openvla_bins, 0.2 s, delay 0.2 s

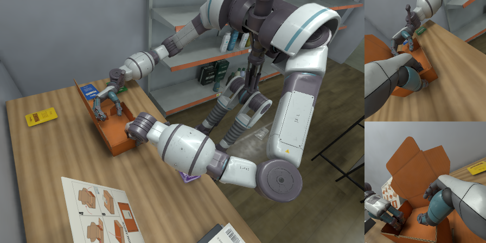R -349 -34 939, 44 87 -24, -78 23 -59, 55, tips 23 21 153, 30 95 154, 7 97 155. L -207 102 888, -10 71 69, 60 60 -53, 4, tips 22 -62 151, 29 -86 153, 6 -87 152. Base. Camera 1562, 14 -67 -73

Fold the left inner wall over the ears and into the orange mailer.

128 128 128 128 128 128 117 128 128 128 128 128 128 128 128 128 128 128 128 128 128 128 15 128 129 128 128 127 128 128 127 128 128 128 128
